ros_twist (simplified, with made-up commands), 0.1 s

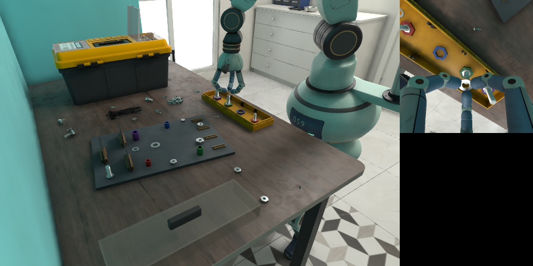R 251 -193 65, 1 0 -100, 16 -99 1, 17, tips 0 -18 132, 14 8 132, -14 9 132. Base. Camera 835 505 453, -46 -71 -53, -83 55 -1

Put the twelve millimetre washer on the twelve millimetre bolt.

twist: {linear: {x: -0.014, y: -0.005, z: -0.023}, angular: {x: 0.00, y: 0.00, z: 0.00}}
gripper: {position: 0.003}
thumb: {thumb_x: 0.000, thumb_y: 0.000, thumb_z: 0.000}
index: {index_x: 0.000, index_y: 0.000, index_z: 0.000}
middle: {middle_x: 0.000, middle_y: 0.000, middle_z: 0.000}
cmd_vel: {linear: {x: 0.000, y: 0.000}, angular: {z: 0.00}}
